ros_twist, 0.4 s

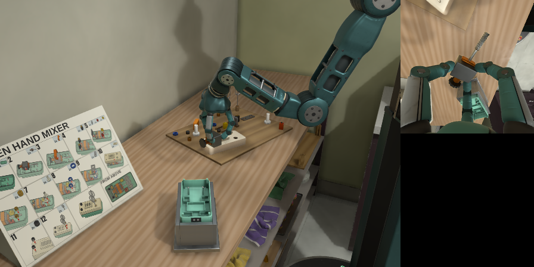R 492 -52 158, -1 1 -100, -62 79 1, 41, tips 0 -36 152, 23 13 152, -22 13 152. Base. Camera 511 1020 702, 2 -89 -45, -100 -2 -1

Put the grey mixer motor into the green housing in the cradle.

twist: {linear: {x: 0.054, y: 0.169, z: 0.007}, angular: {x: -0.01, y: -0.01, z: 0.71}}
gripper: {position: 0.027}
thumb: {thumb_x: 0.000, thumb_y: 0.000, thumb_z: 0.000}
index: {index_x: 0.000, index_y: 0.000, index_z: 0.000}
middle: {middle_x: 0.000, middle_y: 0.000, middle_z: 0.000}
cmd_vel: {linear: {x: 0.000, y: 0.000}, angular: {z: 0.000}}
